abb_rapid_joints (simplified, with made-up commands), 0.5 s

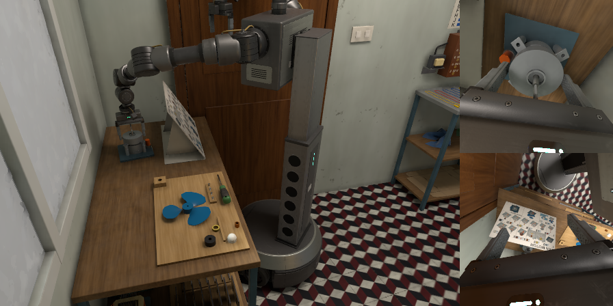R joints 145 -2 -92 109 -61 50 137, 311 45 534, -1 0 -100, -97 24 1, 110. L joints 85 38 -118 63 -60 10 81, 591 425 96, 0 0 -100, 61 79 0, 99. Torso joints 848. Base. Camera -556 1379 842, 45 -73 -52, -85 -52 -2
T_ROB_R: MoveAbsJ [145.1,-2.2,-92.4,108.7,-60.9,49.9,137.3], v10, fine, tool0;
T_ROB_R: g_MoveTo 110.0;
T_ROB_L: MoveAbsJ [84.6,37.5,-117.6,63.1,-59.9,9.6,81.4], v10, fine, tool0;
T_ROB_L: g_MoveTo 98.6;
Set_torso [848.3];
Set_base [0.0,0.0,0.0];

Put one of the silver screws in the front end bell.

T_ROB_R: MoveAbsJ [145.2,-2.2,-92.4,108.7,-60.9,50.0,137.2], v10, fine, tool0;
T_ROB_L: MoveAbsJ [92.8,42.0,-115.6,72.1,-68.1,9.2,83.8], v150, fine, tool0;
T_ROB_L: g_MoveTo 58.6;
